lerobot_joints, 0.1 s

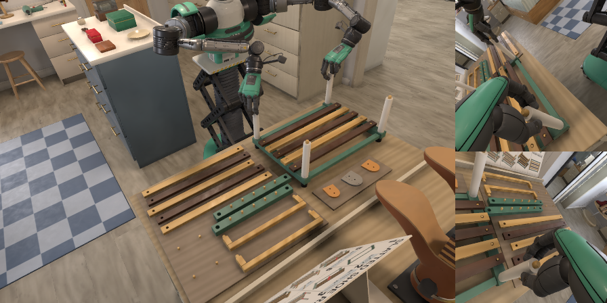R joints 112 41 -110 105 65 -92 115, 538 -198 188, 0 1 -100, 62 -78 -1, 16, tips 15 30 124, 24 60 124, 6 62 124, -10 43 56, -22 41 51. L joints 102 48 -99 75 130 -76 -79, 536 203 187, 0 1 -100, 16 99 1, 16, tips 16 -31 124, 23 -62 124, 7 -63 125, -10 -43 56, -22 -42 51. Torso joints 246. Base. Camera 1360 -764 839, -68 35 -65, 53 84 -11
{"right_j1.pos": 112.3, "right_j2.pos": 41.5, "right_j3.pos": -109.8, "right_j4.pos": 104.7, "right_j5.pos": 65.0, "right_j6.pos": -92.4, "right_j7.pos": 115.1, "right_grip.pos": 16, "right_thumb_x.pos": 14.6, "right_thumb_y.pos": 30.2, "right_thumb_z.pos": 123.7, "right_index_x.pos": 23.9, "right_index_y.pos": 60.2, "right_index_z.pos": 124.0, "right_middle_x.pos": 5.7, "right_middle_y.pos": 61.8, "right_middle_z.pos": 123.9, "right_ring_x.pos": -9.9, "right_ring_y.pos": 42.6, "right_ring_z.pos": 56.1, "right_little_x.pos": -21.7, "right_little_y.pos": 41.4, "right_little_z.pos": 50.9, "left_j1.pos": 101.7, "left_j2.pos": 47.9, "left_j3.pos": -99.2, "left_j4.pos": 74.5, "left_j5.pos": 130.2, "left_j6.pos": -76.4, "left_j7.pos": -78.8, "left_grip.pos": 17, "left_thumb_x.pos": 16.0, "left_thumb_y.pos": -30.9, "left_thumb_z.pos": 124.1, "left_index_x.pos": 23.5, "left_index_y.pos": -61.5, "left_index_z.pos": 124.3, "left_middle_x.pos": 6.7, "left_middle_y.pos": -63.0, "left_middle_z.pos": 124.8, "left_ring_x.pos": -10.4, "left_ring_y.pos": -42.7, "left_ring_z.pos": 56.1, "left_little_x.pos": -21.8, "left_little_y.pos": -41.6, "left_little_z.pos": 51.0, "t1.pos": 246.0, "forward.pos": 0.0, "left.pos": 0.0, "turn_left.pos": 0.0}

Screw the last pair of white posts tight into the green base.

{"right_j1.pos": 110.7, "right_j2.pos": 33.2, "right_j3.pos": -109.2, "right_j4.pos": 93.0, "right_j5.pos": 74.5, "right_j6.pos": -103.6, "right_j7.pos": 132.9, "right_grip.pos": 1, "right_thumb_x.pos": 17.5, "right_thumb_y.pos": 50.6, "right_thumb_z.pos": 116.6, "right_index_x.pos": 22.1, "right_index_y.pos": 53.6, "right_index_z.pos": 122.3, "right_middle_x.pos": 5.6, "right_middle_y.pos": 54.2, "right_middle_z.pos": 121.0, "right_ring_x.pos": -10.1, "right_ring_y.pos": 42.8, "right_ring_z.pos": 56.0, "right_little_x.pos": -21.0, "right_little_y.pos": 41.0, "right_little_z.pos": 51.4, "left_j1.pos": 100.4, "left_j2.pos": 37.0, "left_j3.pos": -98.3, "left_j4.pos": 59.8, "left_j5.pos": 131.0, "left_j6.pos": -94.2, "left_j7.pos": -101.5, "left_grip.pos": 1, "left_thumb_x.pos": 12.0, "left_thumb_y.pos": -44.9, "left_thumb_z.pos": 119.1, "left_index_x.pos": 22.6, "left_index_y.pos": -58.0, "left_index_z.pos": 123.2, "left_middle_x.pos": 6.5, "left_middle_y.pos": -55.3, "left_middle_z.pos": 121.8, "left_ring_x.pos": -10.6, "left_ring_y.pos": -42.6, "left_ring_z.pos": 56.2, "left_little_x.pos": -21.2, "left_little_y.pos": -41.1, "left_little_z.pos": 51.5, "t1.pos": 244.6, "forward.pos": 0.0, "left.pos": 0.0, "turn_left.pos": 0.0}
